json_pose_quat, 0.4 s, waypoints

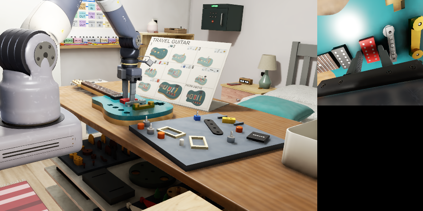R 496 187 60, 0 0 -100, -2 -100 0, 40. Base. Camera -177 -810 354, 62 74 -26, 78 -63 4
{"arm": {"position": [0.496, 0.187, 0.060], "rotation": [0.001, -1.000, 0.011, 0.001], "gripper": 0.040}, "base": [0.000, 0.000, 0.000]}

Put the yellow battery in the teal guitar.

{"arm": {"position": [0.525, 0.133, 0.095], "rotation": [-0.003, -0.997, 0.077, -0.031]}}
